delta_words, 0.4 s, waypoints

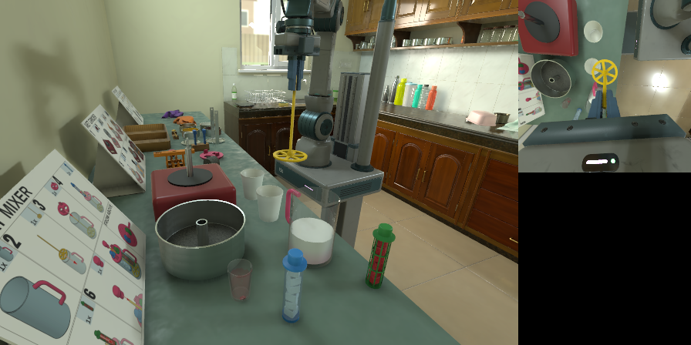R 94 56 746, -1 100 0, 86 1 51, 7. Base. Camera 447, 1 38 93, 100 -1 0

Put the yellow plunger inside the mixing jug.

R right 32 down 10 near 163 tipnear 1 ccw 2 close 7 B500500500
